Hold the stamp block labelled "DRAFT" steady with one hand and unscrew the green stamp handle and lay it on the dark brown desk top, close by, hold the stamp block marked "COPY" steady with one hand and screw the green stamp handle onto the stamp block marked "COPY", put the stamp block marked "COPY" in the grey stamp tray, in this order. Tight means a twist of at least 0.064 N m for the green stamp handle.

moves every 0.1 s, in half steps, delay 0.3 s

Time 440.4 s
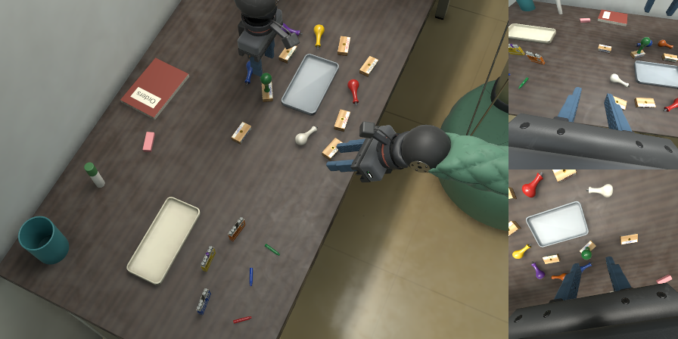C562 R488774456500600500448500415044e525699575 L521785402426561530544509590041e684744347

R503508512500518500500e495502494 L480524509
hold
L503502501
hold
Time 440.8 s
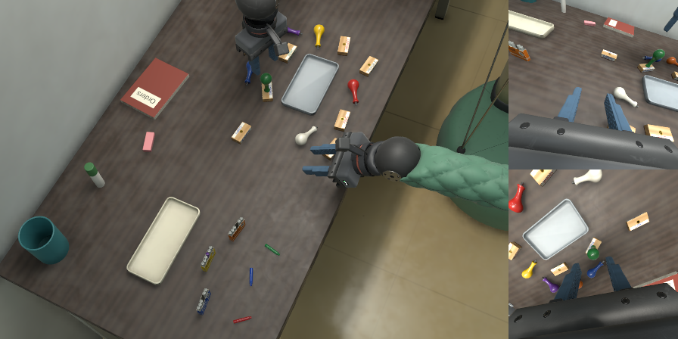C562 R488780461500600500426500432044e529694577 L510797407422554531537500593041e675756352

hold
R503498501
L503496501
R505494502 L505494502
hold
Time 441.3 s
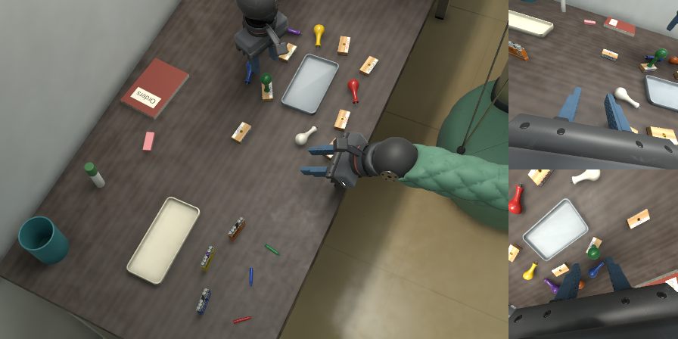C562 R488781461500600500426500433044e529694577 L510798407422554531537500593041e673757353

hold
hold
hold
Re497482479 L503496501
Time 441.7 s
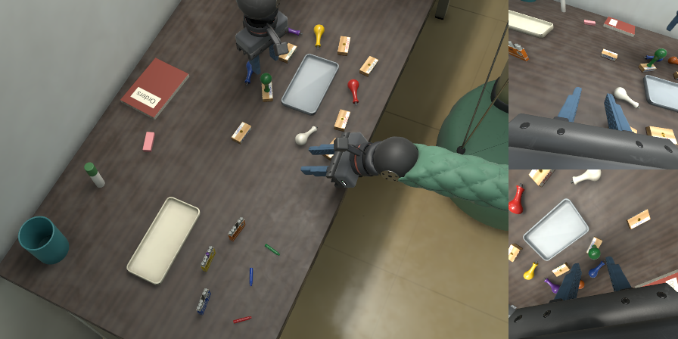C562 R488781461500600500426500433044e530694578 L510798407422554531537500593041e674757353

Re508452468
Re512440459
Re513442457
Re514444452
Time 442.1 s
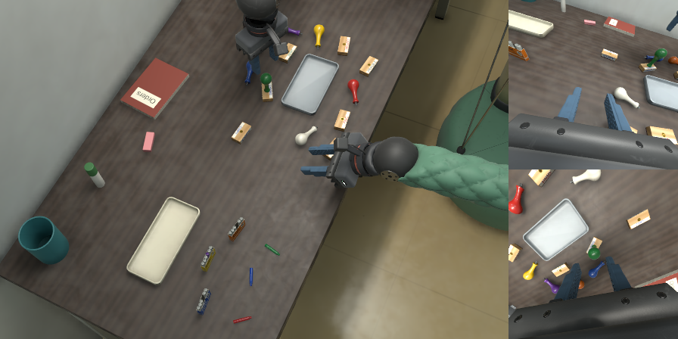C562 R488781461500600500426500433044e530691577 L510798407422554531537500593041e674757353

Re513444450
Re514446448
Re515448445
Re516452442
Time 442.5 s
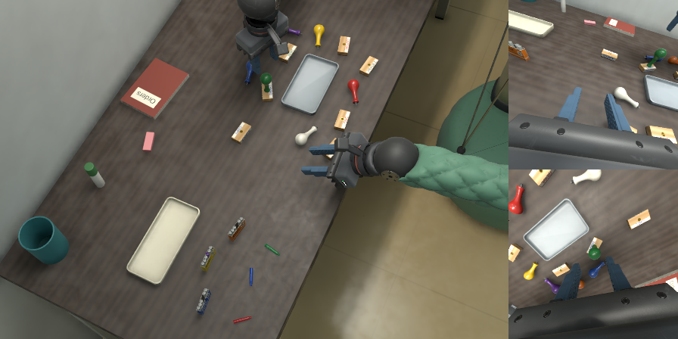C562 R489781461500600500426500433044e536676569 L510798407422554531537500593041e674757353

Re515454441
Re514458439
Re513460437
Re506472449
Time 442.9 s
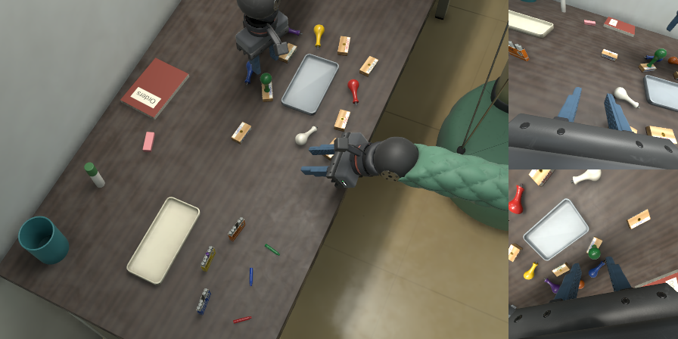C562 R488781461500600500426500433044e542663559 L510798407422554531537500593041e674757353

hold
hold
hold
hold
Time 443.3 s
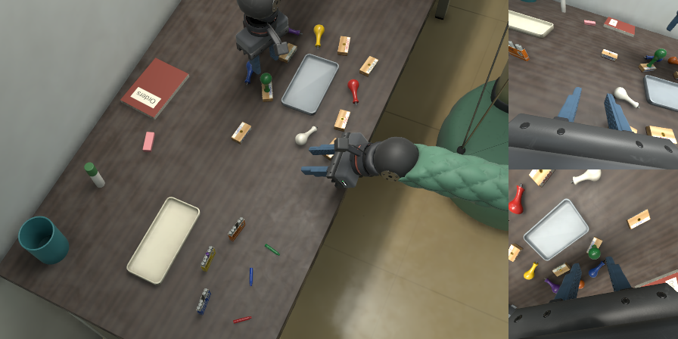C562 R489781461500600500426500433044e547653549 L510798407422554531537500593041e674757353

hold
R502510499501500502496e470528501
R502524499e454548514
R500540500e445562518
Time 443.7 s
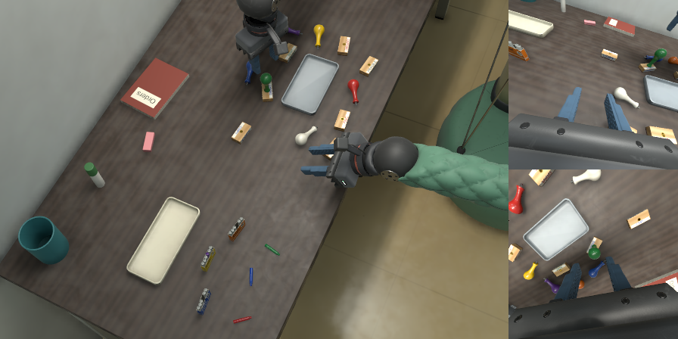C562 R488781461500600500426500433044e547653549 L510798407422554531537500593041e674757353

R498544501e445562514
R502542499e454550501
R504532500e466532489
R504522500e473522484
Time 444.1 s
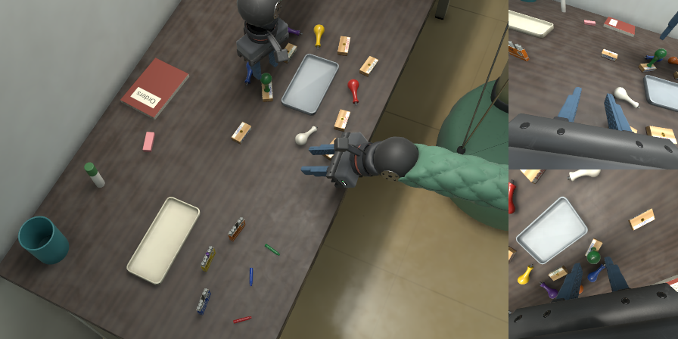C562 R488787461500600500426500433040e542659553 L510798407422554531537500593041e674757353

R503512501e478518486
R503506501e482516489
Re485514491
hold
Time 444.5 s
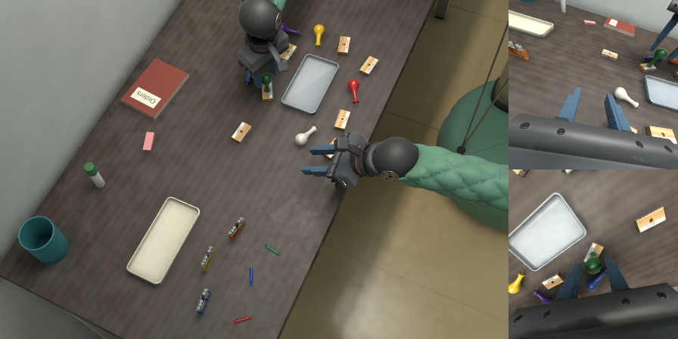C562 R488794461500600500426500433040e537665553 L510797407422554531537500593041e674757352

hold
hold
L503496501
R501494502
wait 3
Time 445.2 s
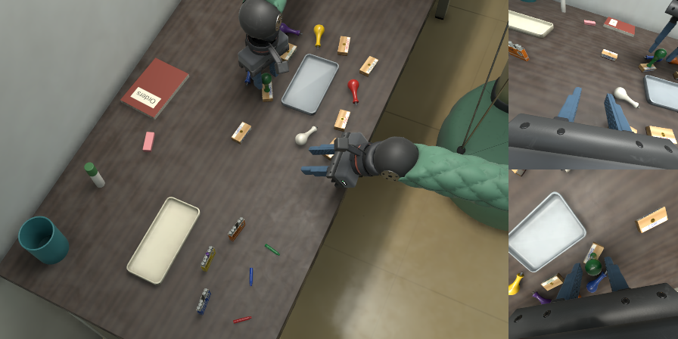C562 R488795461500600500426500433040e537665553 L510798407422554531537500593041e674757353

R503496501500500500485
hold
hold
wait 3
R503482501
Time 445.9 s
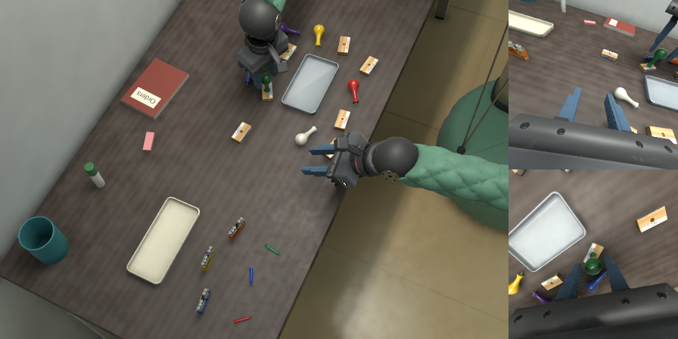C562 R488795461500600500426500433030e537665553 L510798407422554531537500593041e674757353

R503460501500500500497
R506444484498488501500
R512444453500466500500e479516488
R517456420500444500500e454536470
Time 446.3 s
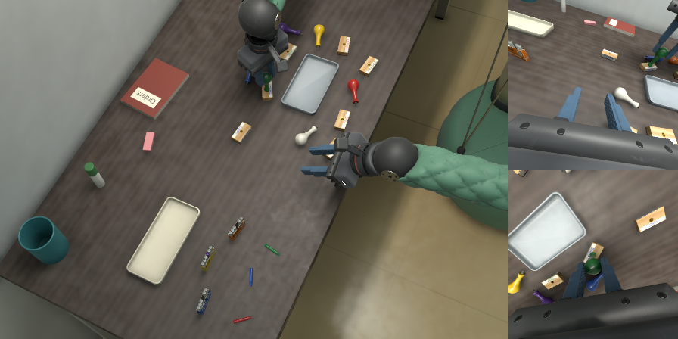C562 R488793461500600500426500433027e537665553 L510798407422554531537500593041e674757353

R518480400500428500500e434556455
R521498396500422500500e427568445
R521498392500420500500e429570435
R523496395500422500500e437562428
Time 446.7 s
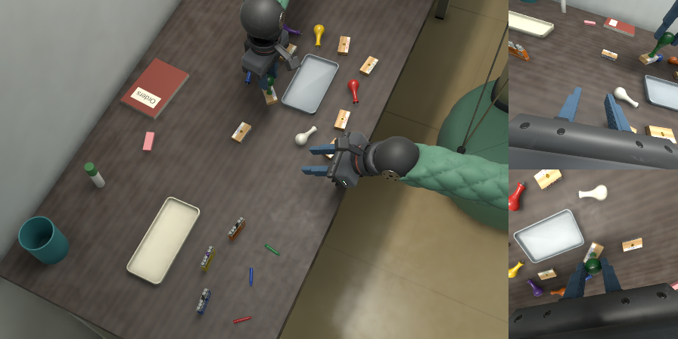C562 R490783449500600500448500414027e536666553 L510797407422554531537500593041e674757353

R524494393498420501500e442558419
R521506410498436501500e455544419
R514526434497462499500e467534427
R511536460497484499500e475528443
